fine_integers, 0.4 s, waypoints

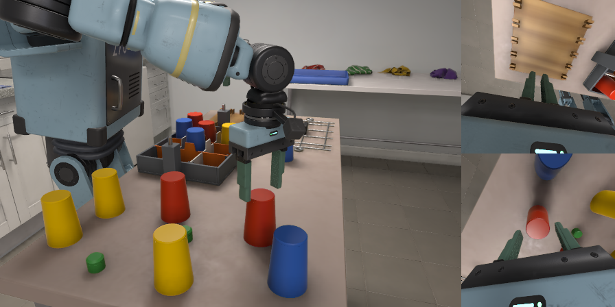R 480 -428 107, 0 0 -100, -70 -71 0, 66. L 331 334 156, 0 -1 -100, -18 -98 0, 13. Base. Camera 483 -964 386, -10 92 -37, 99 10 -1
48022,-42819,10689,29034,-11931,-38,6606,33137,33411,15561,31244,-2764,6,1283,0,0,0

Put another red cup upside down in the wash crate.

47939,-42743,7962,28915,-12031,-28,6606,33152,33400,15532,31224,-2857,66,1283,-32,27,-2
